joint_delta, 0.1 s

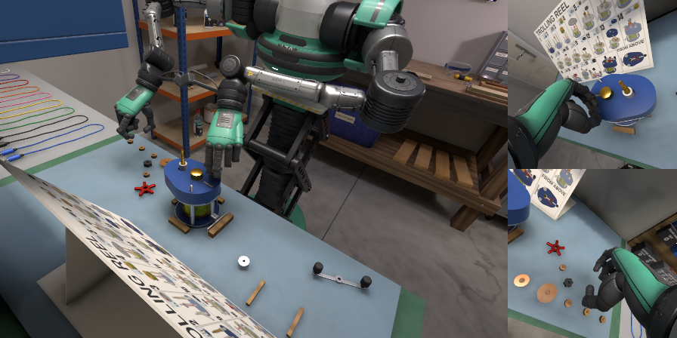R joints 92 67 -109 119 41 -54 72, 483 -235 113, 0 0 -100, 100 -1 0, 18, tips 17 24 106, 17 70 108, 7 43 74, -10 41 66, -21 39 59. L joints 78 27 -88 107 38 -101 106, 482 51 151, 2 2 -100, -87 -49 -2, 17, tips 16 -30 124, 23 -62 125, 6 -63 125, -10 -41 64, -21 -39 58. Torso joints 292. Base. Camera 857 358 525, -70 -38 -60, -56 82 12

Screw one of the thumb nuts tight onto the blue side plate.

R501500501500502499499501t500500500m500500499r500500500l500500499 L518612481576505720250484t500487496i500504499m500505498r500500497l501499497 B500500500
